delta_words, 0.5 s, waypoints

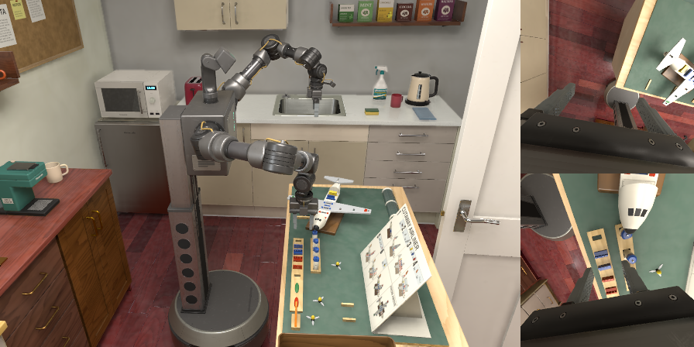R 150 951 1365, 0 100 1, 99 0 -10, 51. L 270 696 2026, 0 100 0, -6 0 -100, 110. Base. Camera 1080, -1 46 89, 100 2 0

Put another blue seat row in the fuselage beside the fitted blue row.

R left 24 down 49 near 41 ccw 2 L away 1 B500500500
